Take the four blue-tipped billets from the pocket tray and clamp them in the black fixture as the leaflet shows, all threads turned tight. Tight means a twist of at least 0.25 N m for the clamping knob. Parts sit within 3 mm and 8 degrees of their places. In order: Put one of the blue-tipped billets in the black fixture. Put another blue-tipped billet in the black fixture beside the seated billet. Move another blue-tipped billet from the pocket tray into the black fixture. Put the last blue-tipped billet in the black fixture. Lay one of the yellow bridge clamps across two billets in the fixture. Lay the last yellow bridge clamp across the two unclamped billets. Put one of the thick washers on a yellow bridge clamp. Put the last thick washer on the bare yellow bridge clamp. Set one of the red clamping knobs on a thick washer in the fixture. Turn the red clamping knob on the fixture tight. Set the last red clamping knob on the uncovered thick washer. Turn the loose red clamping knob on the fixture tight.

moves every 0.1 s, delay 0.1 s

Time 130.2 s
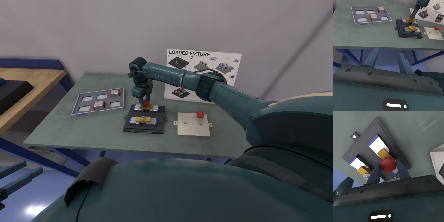C550 R474624368503600500558498581042e538567333 L401595278523556579596500472054e404580162 E474550

R498500500500534501500
R499500500500534501500
R499500500500534501500
R499500501500534501500e498507497
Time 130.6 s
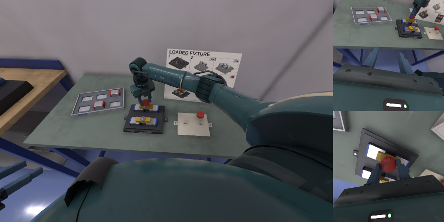C550 R474624368503600500589497545042e538568332 L401595278523556579596500472054e404580162 E474550

R499500501500532501500
R499500501500525501500
R500500500500498500500
hold
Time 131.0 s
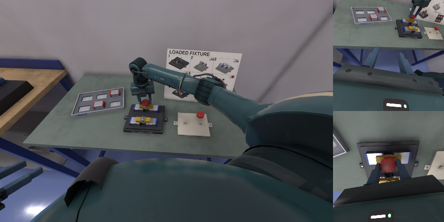C550 R474624368503600500599497510042e537570332 L401595278523556579596500472054e404580162 E474550

hold
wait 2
R500500500500502500500
R500500500500505500500
R500500500500506500500
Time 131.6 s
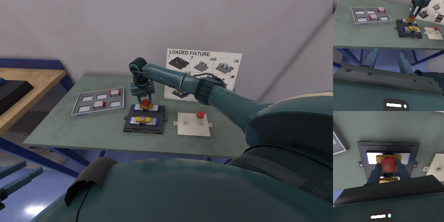C550 R474624368503600500598497518042e537570332 L401595278523556579596500472054e404580162 E474550

hold
hold
hold
hold
R500500500500502500515
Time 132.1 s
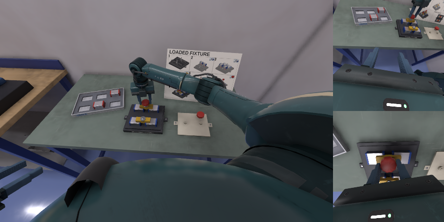C550 R474624368503600500599497515042e537570332 L401595278523556579596500472054e404580162 E474550

hold
hold
hold
hold
hold
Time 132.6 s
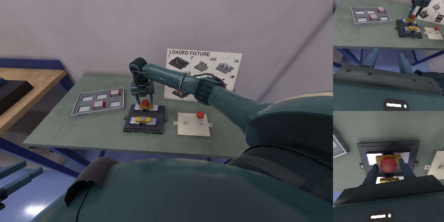C550 R474624368503600500599497513057e537570332 L401595278523556579596500472054e404580162 E474550

R502490500500498500500
R507480499500496500500
R523479498500493501500
R539487497500489501503
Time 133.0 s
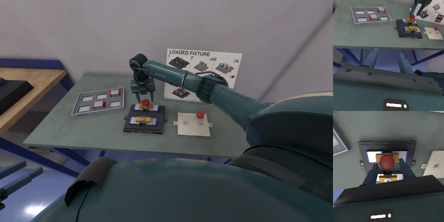C550 R478618367503600501598497518057e542568333 L402595278523556579596500472054e404580162 E474550

R550498496500486500500
R552505495500486500500
R552509494500486500500
R552510494500485501500
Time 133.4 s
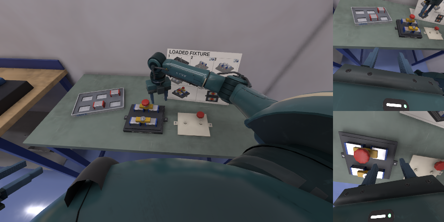C550 R499619365502600501593498537060e564569332 L401595278523556579596500472054e404580162 E474550

R552511494500485501500
R552511495500486500500
R552511495500486500500
R552510495500485500500
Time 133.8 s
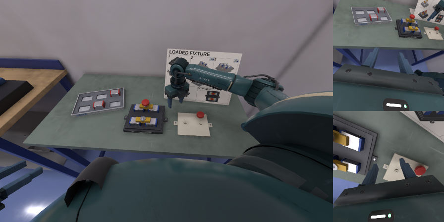C550 R520624362501600500583499556060e584567325 L401595278523556579596500472054e404580162 E474550

R552510495500485500500
R551510495500486500500
R548510495500487500500
R543509496501488500500
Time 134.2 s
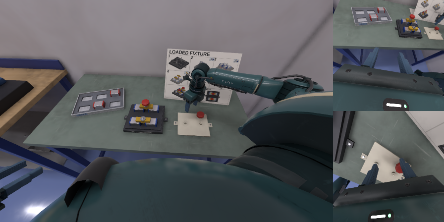C550 R541628360501600500569500572060e600560316 L401595278523556579596500472054e404580162 E474550

R532508497500491500500
R521506498500495500500
R510505499500498500500
R503504499500499500500
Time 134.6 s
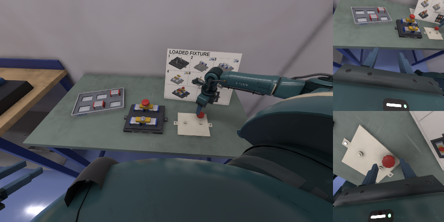C550 R551630358500600500562500578060e606556312 L401595278523556579596500472054e404580162 E474550

R501503500
R500502500
hold
hold
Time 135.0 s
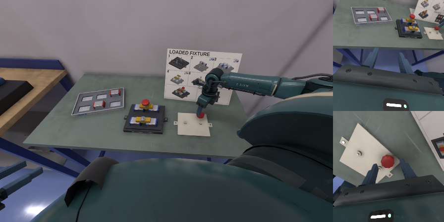C550 R551631358500600500562500578060e606557312 L401595278523556579596500472054e404580162 E474550

hold
R501506498499501499500
R501512496499501498500
R501518495499501498500
R500519497
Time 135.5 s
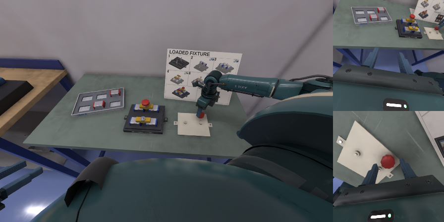C550 R552635357502600498563500578060e605558312 L401595278523556579596500472054e404580162 E474550

R501516499
R501511500500500500470
R500506500
R499503501
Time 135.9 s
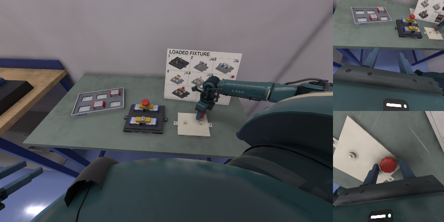C550 R552640357502600498563500578047e604560312 L401595278523556579596500472054e404580162 E474550

hold
R500501500
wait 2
R497491499500499500500
R493482499500496500500
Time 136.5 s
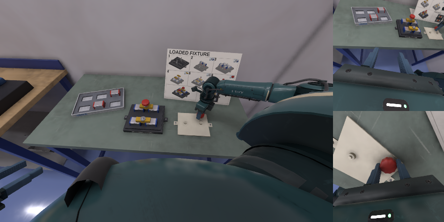C550 R552640357502600498563500578042e604560312 L401595278523556579596500472054e404580162 E474550

R484480498500490500500
R476485495500485499500
R470489495500483499500
R470491495500482500500
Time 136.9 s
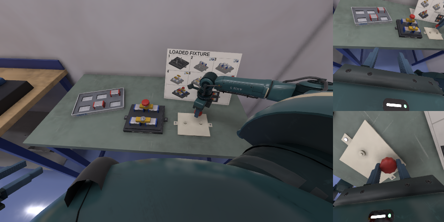C550 R544633355503600499550500587042e601561315 L401595278523556579596500472054e404580162 E474550

R469493494499481500500
R469494494500481500500
R469495495500482500500
R469495495500482500500
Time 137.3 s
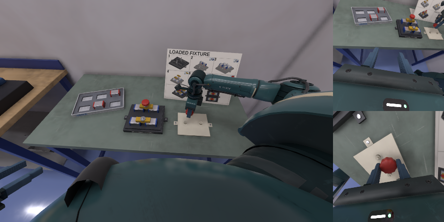C550 R531631354503600499525500597042e593565320 L401595278523556579596500472054e404580162 E474550

R469495494500481500500
R469494494500481500500
R470495495500482500500
R470495495500482500500
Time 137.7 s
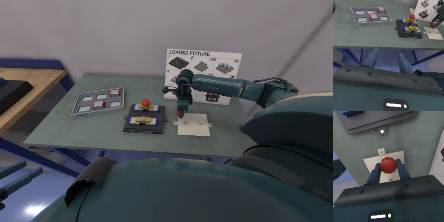C550 R519628352504600499498501600042e584568325 L401595278523556579596500472054e404580162 E474550

R469495494500481500500
R469494494500481500500
R469494495500482500500
R469495495500482500500
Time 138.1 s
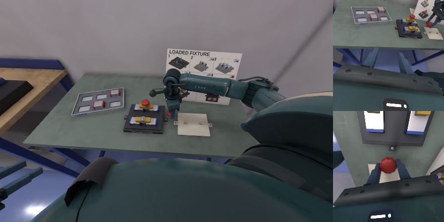C550 R506626350504600499472502596042e573570329 L401595278523556579596500472054e404580162 E474550

R469495494500481500500
R469494494500481501500
R469494494500481501500
R469495495500482500500
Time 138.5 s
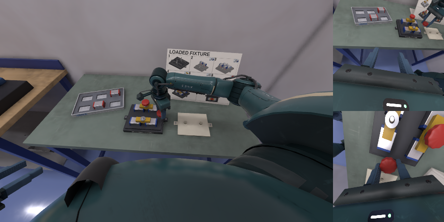C550 R493624348504600500447502585042e562570332 L401595278523556579596500472054e404580162 E474550

R469495495500482500500
R470495495500482500500
R471494494500482500500
R474495495500484501500
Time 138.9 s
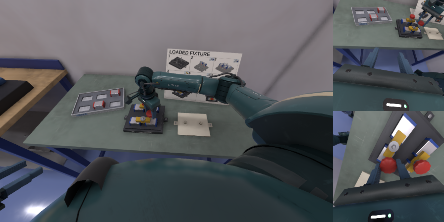C550 R480622346504600500427503568042e550568333 L401595278523556579596500472054e404580162 E474550

R480497496500488501500
R486498498500492500500
R492500499500495500500
R497503500
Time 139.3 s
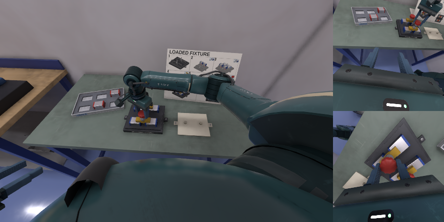C550 R472621345504600500417503555042e544567334 L401595278523556579596500472054e404580162 E474550

R500503500
hold
hold
R500501500
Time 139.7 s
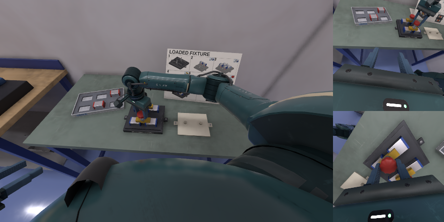C550 R472622345503600500416503555042e544568333 L401595278523556579596500472054e404580162 E474550

hold
hold
hold
R500500499
R501502499
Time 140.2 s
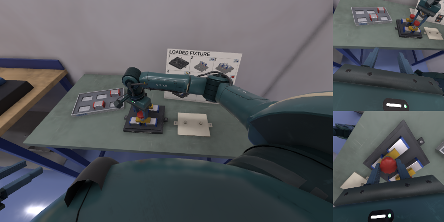C550 R472622344503600500416503555042e544568333 L401595278523556579596500472054e404580162 E474550

R501504500
R501505501
R500505500
R500505500
